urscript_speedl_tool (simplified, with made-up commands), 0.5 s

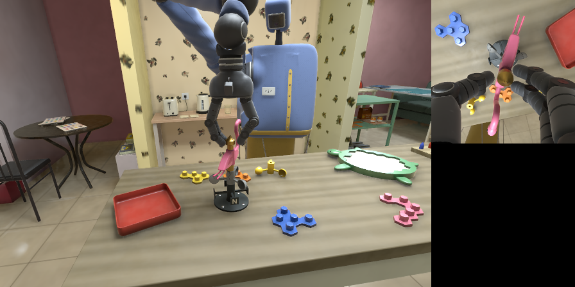R 37 197 583, 0 100 0, -98 0 19, 28, tips 0 -26 177, 15 24 178, -15 24 179. Camera 403, -1 34 94, 100 4 0

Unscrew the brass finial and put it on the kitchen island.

speedl(in_tool([0.004, 0.002, -0.001, 0.00, 0.00, 1.87]), a=5)
rq_move(209)
set_thumb([0.000, 0.000, 0.000])
set_index([0.000, 0.000, 0.000])
set_middle([0.000, 0.000, 0.000])
